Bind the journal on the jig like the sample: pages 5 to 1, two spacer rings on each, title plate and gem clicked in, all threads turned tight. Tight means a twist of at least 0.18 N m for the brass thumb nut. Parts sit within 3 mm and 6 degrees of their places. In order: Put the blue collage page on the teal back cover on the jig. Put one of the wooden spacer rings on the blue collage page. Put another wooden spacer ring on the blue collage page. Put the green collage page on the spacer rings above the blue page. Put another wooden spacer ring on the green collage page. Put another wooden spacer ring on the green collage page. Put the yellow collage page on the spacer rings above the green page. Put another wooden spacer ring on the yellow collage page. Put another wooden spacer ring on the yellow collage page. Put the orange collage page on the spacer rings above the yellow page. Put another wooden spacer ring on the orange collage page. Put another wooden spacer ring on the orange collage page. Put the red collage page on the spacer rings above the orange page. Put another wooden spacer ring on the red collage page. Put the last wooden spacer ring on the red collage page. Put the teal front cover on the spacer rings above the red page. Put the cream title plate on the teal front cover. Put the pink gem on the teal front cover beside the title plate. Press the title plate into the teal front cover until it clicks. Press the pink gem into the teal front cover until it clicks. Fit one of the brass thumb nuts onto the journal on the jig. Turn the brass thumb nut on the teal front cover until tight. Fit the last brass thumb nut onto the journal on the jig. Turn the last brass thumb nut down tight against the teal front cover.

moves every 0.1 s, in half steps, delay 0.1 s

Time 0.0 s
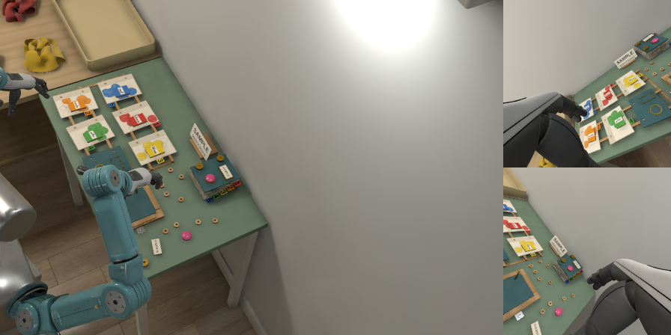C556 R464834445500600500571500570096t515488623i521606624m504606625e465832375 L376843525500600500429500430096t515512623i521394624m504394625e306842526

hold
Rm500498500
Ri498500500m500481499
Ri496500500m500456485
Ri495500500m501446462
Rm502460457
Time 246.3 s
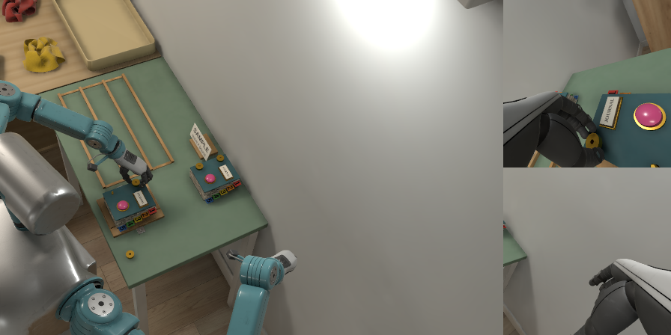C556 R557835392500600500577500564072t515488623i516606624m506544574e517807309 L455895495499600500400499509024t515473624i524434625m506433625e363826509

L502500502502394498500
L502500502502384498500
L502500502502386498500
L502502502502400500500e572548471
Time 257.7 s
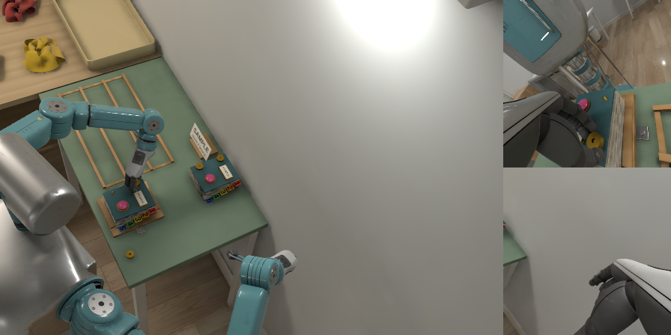C556 R557834392500600501577500564072t515488623i516606624m506544574e517807309 L456896495500600501522499598024t515473624i524434626m506433625e402828501

L500500500500388500500
L500500500498388500500e392496525
L498500500498388498500
L498500500500396498500
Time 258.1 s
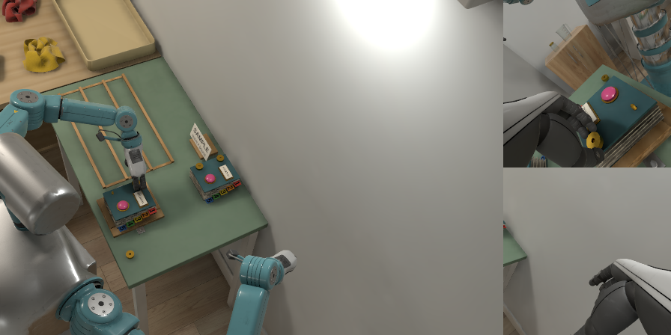C556 R557835392500600501577500564072t515488623i516606624m506544574e517807309 L455896495499600501445499584024t515473624i524434626m506433625e380829508

L498500500500408498500
L500500498498418498500
L501500496498422500500e462504497
L501500496498422500500e466538486
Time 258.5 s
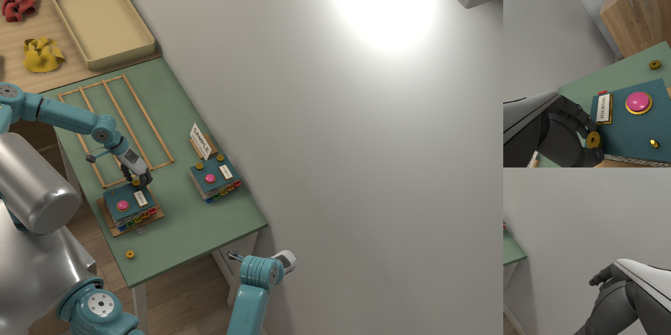C556 R557834392500600501577500564072t515488623i516606624m506544574e517807309 L455896495500600501406499533025t515473624i524434626m506433625e366826509

L500500498500420500500e471566474
L500500502500410500500e486576466
L501500504502396498500
L501500504502388498500
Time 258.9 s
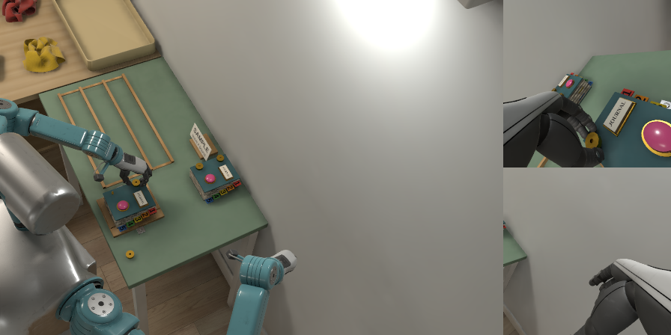C556 R557834392500600501577500564072t515488623i516606624m506544574e517807309 L455896495499600499404499473025t515473624i524434626m506433625e361837505

L502498502502388498500
L502500500500398500500
L502504500500412502500t500498500i500503500m500502500e572536473
L502506500502444502500t500494500i500506500m500505500
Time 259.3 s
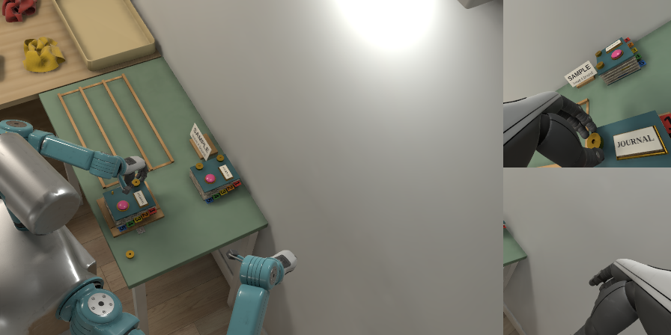C556 R557834392500600500577500564072t515488623i516606624m506544574e517807309 L455895495501600499449500414025t515473624i524434626m506433625e370850498

L502506500i500506500m500505500
L500504500502496500500t501500500i500507500m500505500
Lt501495499i499502499m500501499
L500504500500500502500t501489497i499504498m500503498
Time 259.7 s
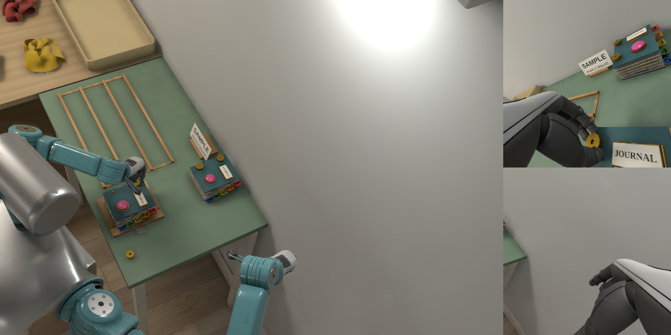C556 R557834392500600500577500564072t515488623i516606624m506544574e517807309 L456896495501600500465501406019t515473625i525439626m506437626e377853495

L498504500500502502500t502482495i498506497m500506497
L500502500500526500500t502481494i499508497m500507497
L500502502500558500500t502483495e454468526
L500502502500586500500
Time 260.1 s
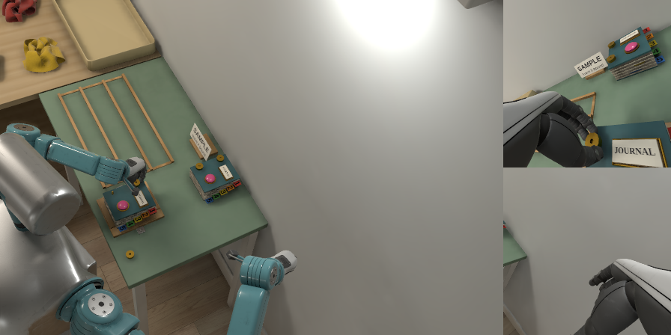C556 R557834392500600501577500564072t515488623i516606624m506544574e517807309 L456896495500600500453500412017t515470624i524439625m507437625e375852496

L500502500500602500500
L500502500498612502500
L500504500498614502500e465430534
L500502500498604500500
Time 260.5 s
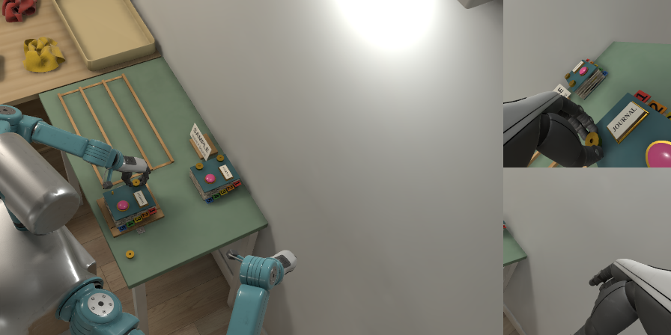C556 R557834392500600500577500564072t515488623i516606624m506544574e517807309 L455896495499600500406499466017t515470624i525439625m507437625e363842503

L500502500498590498500
L500502502498582498500
L500502502500582500500
L500502502500582500500
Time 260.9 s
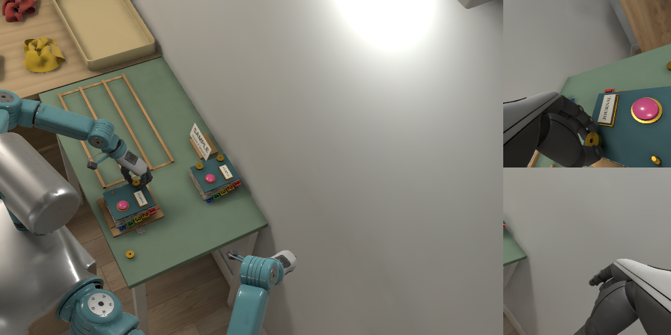C556 R557834392500600500577500564072t515488623i516606624m506544574e517807309 L455896495500600500404499529017t515470624i525439625m507437625e363831508

L500502500498586500500
L500502500498598500500
L500502500500608500500
L500502500500614500500e607498483
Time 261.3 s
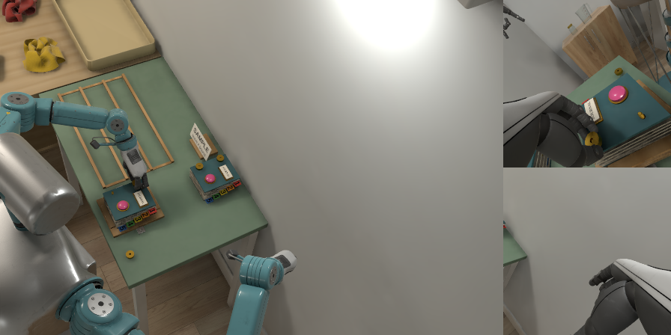C556 R557834392500600500577500564072t515488623i516606624m506544574e517807309 L455897495500600500442500582017t516469624i525439625m507437625e374832507

L500502500500614500500
L500502500500614500500
L500502498500610502500e607480463
L500502500500598502500t500484495
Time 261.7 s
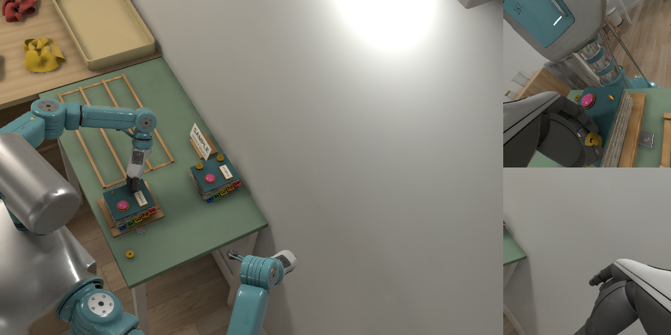C556 R557834392500600500577500564072t515488623i516606624m506544574e517807309 L455897495501600500519500598017t516470624i525439625m507437625e396832503

L500500500500578502500
L500500500502544500500
hold
L500502500500502500500
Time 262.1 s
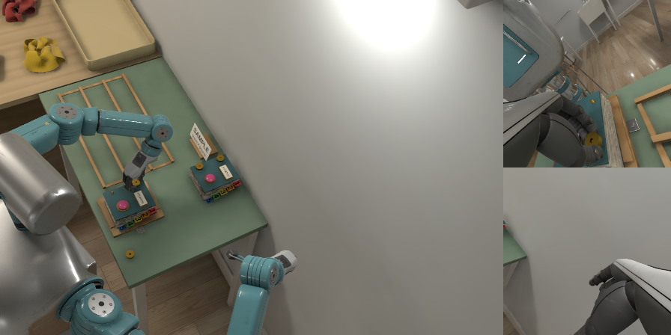C556 R557835392500600500577500564072t515488623i516606624m506544574e517807309 L455896495500600500561500579017t515470624i525439625m507437625e409829497

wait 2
Lt500486496i498507498m499507498
Lt500493498i499503499m500503499
Lt500501500i500499500m501500500
Lm500499500
Lt500501500i500499500m500498500
Lt500502500i500498500m500498500
Li500498500m500498500
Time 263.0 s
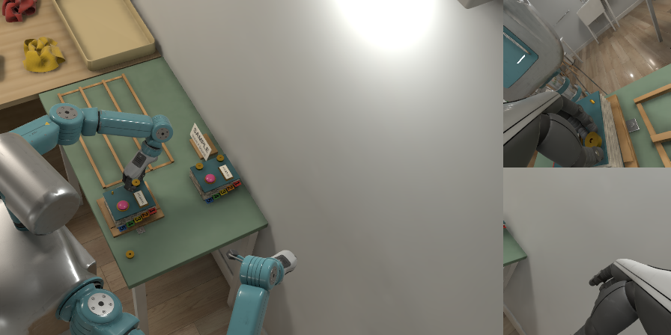C556 R557834392500600500577500564072t515488623i516606624m506544574e517807309 L455897495500600500561500579022t515472624i525437625m507434625e409829497

Li500498500
Li500498500
L500496500i499498500
L500494500
L500494500500476500500
L500496500500444500500
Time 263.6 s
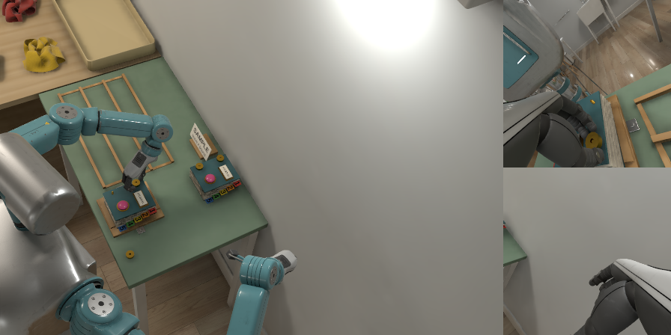C556 R557834392500600500577500564072t515488623i516606624m506544574e517807309 L455896495500600500561500579025t515473624i524434625m507433625e409829497

L500498502500416500500e435506534
L500500502500398500500
L500500500500388500500
L498500500500384500500e385504532
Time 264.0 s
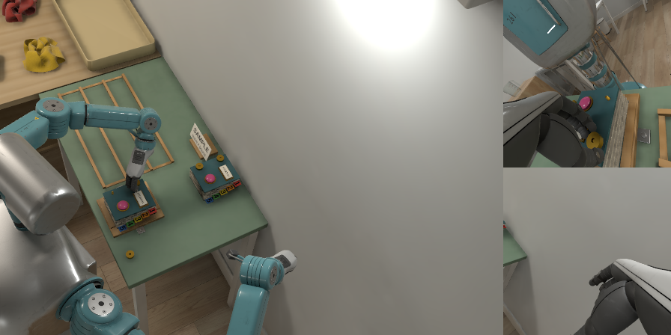C556 R557835392500600500577500564072t515488623i516606624m506544574e517807309 L456896495500600501511499599025t515473624i524433625m507433625e397830503

L498500500498384498500
L498500500498386498500
L500500500500396498500e416486509
L500500500500410498500
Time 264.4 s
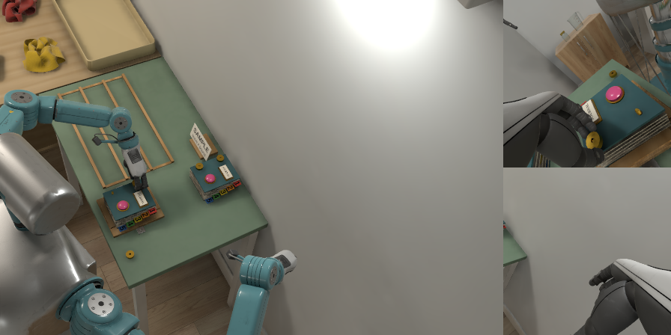C556 R557834392500600501577500564072t515488623i516606624m506544574e517807309 L455896495499600501434499575025t515473624i524433625m507433625e374830508

L500498498498418498500
L499500496498420500500e461520491
L501500496498420500500e466550480
L500500500500416500500e477568471
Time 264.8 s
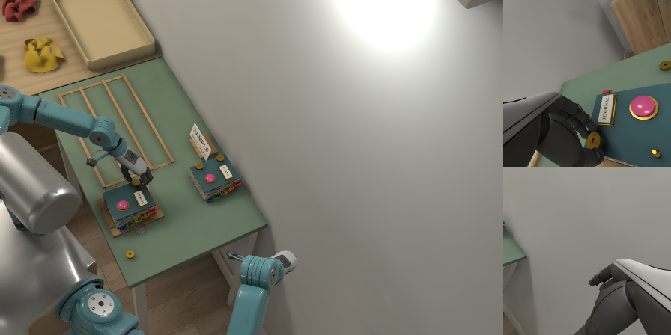C556 R557834392500600500577500564072t515488623i516606624m506544574e517807309 L455896495499600500403499523025t515473624i524433625m507433625e363829508

L502500502502406498500
L502500502502394498500
L502498502502388498500
L502500502500386500500
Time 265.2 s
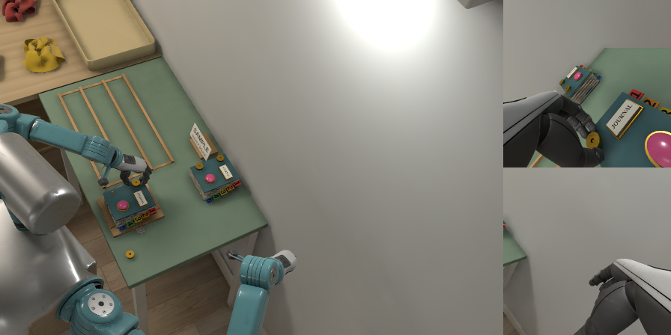C556 R557834392500600500577500564072t515488623i516606624m506544574e517807309 L455896495500600500409499458025t515473624i524433625m507433625e362843502

L502502502500396500500
L502504500502412500500t500497500i500502500m500502500
L500506500502446502500t500495500i500505500m500505500
L500506500t500499500i500505500
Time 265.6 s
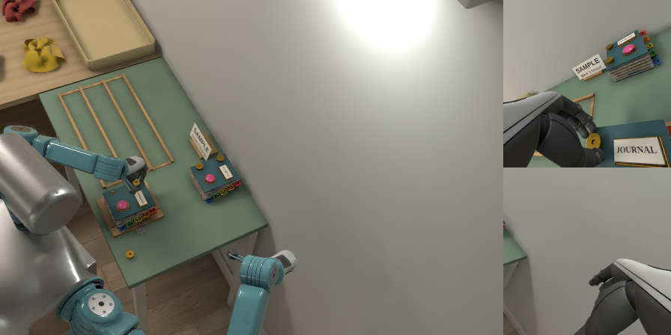C556 R557834392500600500577500564072t515488623i516606624m506544574e517807309 L455896495501600499461500408025t515473624i524434625m507433625e375855494

Lt501500500i500505500m500505500
Lt501498500i500501500m500501500
L500504500t501491498i499502499m500501499
L500504498500504500500t502484496i499504498m499504498
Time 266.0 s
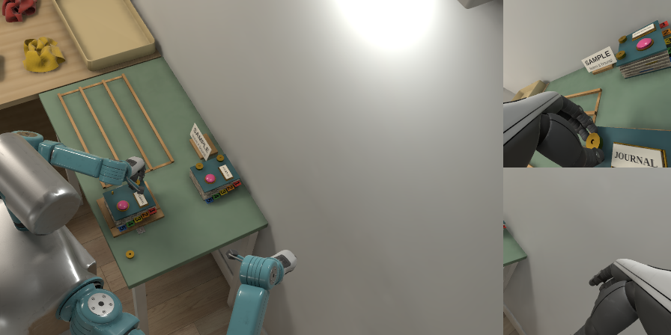C556 R557834392500600500577500564072t515488623i516606624m506544574e517807309 L455896495500600500470500405020t514473625i524438626m507438625e378856493

L500502500500528500500t502481494i499507497m499506497e478484515
L502502502500558500500t503483495
L502502502500586500500t502484495i499508498m500506498
L502502500500604500500
